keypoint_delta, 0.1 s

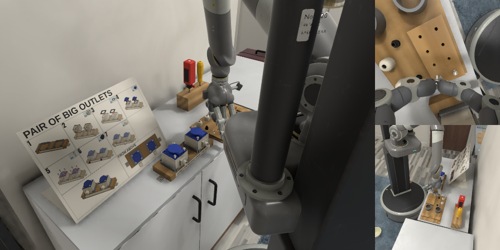R 112 611 878, -1 100 0, 39 0 -92, 1, tips 0 -14 158, 30 113 167, 0 10 160, -30 114 165. Base. Camera 674, 0 58 81, 100 1 0

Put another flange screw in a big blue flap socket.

R466463466502500496498499504t500504497i500497502m500496497r500492505 B500500500
